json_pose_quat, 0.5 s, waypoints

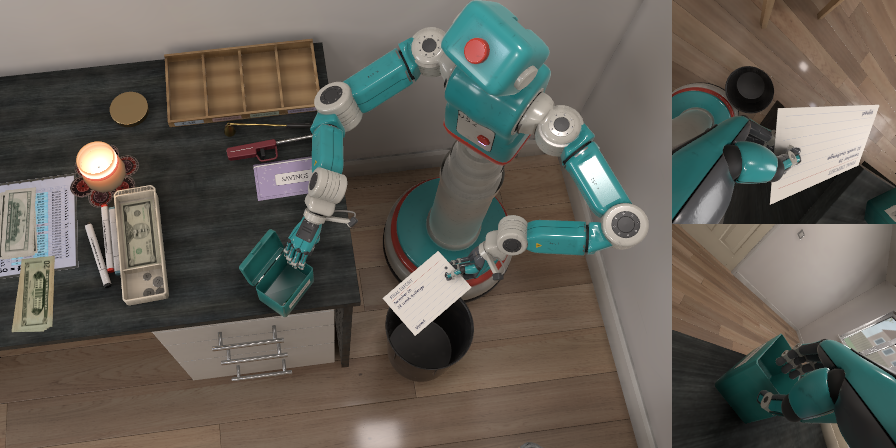R 532 -111 839, 27 5 -96, 95 16 27, 28, tips 10 12 82, 14 50 83, 3 50 83, -8 51 80, -19 52 72. L 368 135 785, 75 -61 -25, 11 -26 96, 0, tips 10 -27 82, 14 -32 83, 2 -31 83, -9 -28 80, -17 -30 72. Camera 912 260 2253, -31 -24 -92, -61 79 0
{"right": {"position": [0.532, -0.111, 0.839], "rotation": [0.089, 0.641, 0.755, 0.106], "gripper": 0.028, "thumb": [0.010, 0.012, 0.082], "index": [0.014, 0.050, 0.083], "middle": [0.003, 0.050, 0.083], "ring": [-0.008, 0.051, 0.080], "little": [-0.019, 0.052, 0.072]}, "left": {"position": [0.368, 0.135, 0.785], "rotation": [0.534, 0.736, 0.289, 0.299], "gripper": 0.000, "thumb": [0.010, -0.027, 0.082], "index": [0.014, -0.032, 0.083], "middle": [0.002, -0.031, 0.083], "ring": [-0.009, -0.028, 0.080], "little": [-0.017, -0.030, 0.072]}}

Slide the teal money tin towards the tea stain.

{"right": {"position": [0.534, -0.111, 0.815], "rotation": [0.090, 0.641, 0.755, 0.106], "middle": [0.003, 0.050, 0.082], "little": [-0.018, 0.052, 0.072]}, "left": {"position": [0.367, 0.135, 0.785], "thumb": [0.010, -0.058, 0.060], "index": [0.010, -0.008, 0.066], "middle": [0.003, -0.027, 0.081], "ring": [-0.006, -0.023, 0.077], "little": [-0.017, -0.031, 0.073]}}
